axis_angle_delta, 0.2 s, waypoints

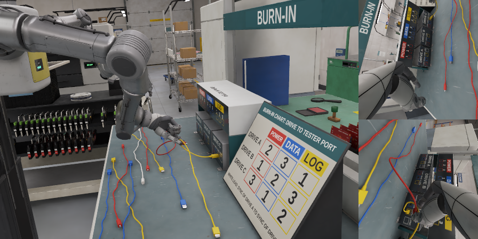R 603 -81 114, 68 -43 -60, 52 86 -2, 1, tips 16 36 136, 18 58 136, 7 48 68, -11 47 60. L 507 426 210, 34 46 -82, -80 59 0, 15, tips 15 -29 134, 16 -72 135, 7 -47 80, -11 -43 71. Base. Camera 459 -1195 523, 12 95 -28, 99 -15 -7

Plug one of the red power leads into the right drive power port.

right position: 0.3 1.8 -0.1; rotation: 0.19 0.14 0.97 10.0; gripper: 0.0; thumb: 0.4 3.1 -1.2; index: 0.6 -2.8 -1.3; middle: 0.0 0.0 0.0; ring: 0.0 -0.1 0.0
left position: 0.0 0.0 0.0; gripper: 1.5; thumb: 0.0 0.0 0.0; index: 0.0 0.0 0.0; middle: 0.0 0.0 0.0; ring: 0.0 0.0 0.0
base: 0.0 0.0 0.0
